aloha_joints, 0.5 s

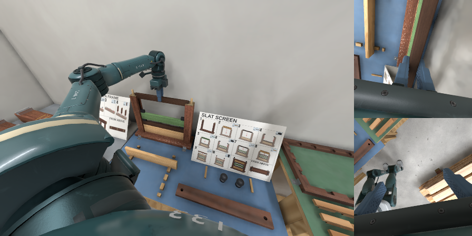R joints -2 119 26 91 -58 110 -166, 349 -443 545, 0 0 -100, 0 -100 0, 110. L joints 99 68 -95 68 -88 95 -66, 481 529 323, 0 0 -100, 91 41 0, 15. Torso joints 448. Base. Head 42 38. Camera 94 57 649, 59 53 -61, 67 -75 0
[1.735, 1.188, -1.650, 1.191, -1.541, 1.663, -1.151, 0.14, -0.043, 2.079, 0.461, 1.589, -1.020, 1.919, -2.892, 1.00, 0.448, 0.000, 0.000, 0.000, 0.728, 0.660]

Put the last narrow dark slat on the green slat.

[1.581, 1.196, -1.672, 1.202, -1.534, 1.488, -1.148, 0.00, -0.042, 2.078, 0.461, 1.589, -1.020, 1.919, -2.892, 1.00, 0.448, 0.000, 0.000, 0.000, 0.726, 0.660]
